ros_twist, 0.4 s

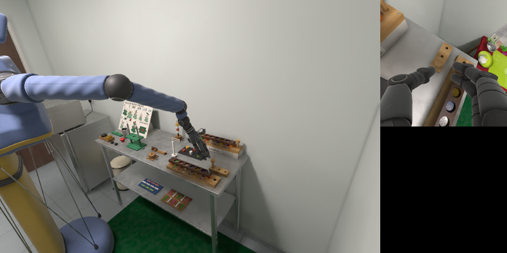R 896 -700 981, 24 -50 -83, -74 -65 18, 37, tips 0 -30 177, 15 29 178, -15 29 178. Base. Camera 197 -1514 1702, 53 73 -43, 79 -61 -8

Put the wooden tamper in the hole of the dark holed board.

twist: {linear: {x: 0.052, y: -0.036, z: 0.009}, angular: {x: -0.35, y: -0.11, z: 0.29}}
gripper: {position: 0.038}
thumb: {thumb_x: 0.000, thumb_y: 0.000, thumb_z: 0.000}
index: {index_x: 0.000, index_y: 0.000, index_z: 0.000}
middle: {middle_x: 0.000, middle_y: 0.000, middle_z: 0.000}
cmd_vel: {linear: {x: 0.000, y: 0.000}, angular: {z: 0.000}}
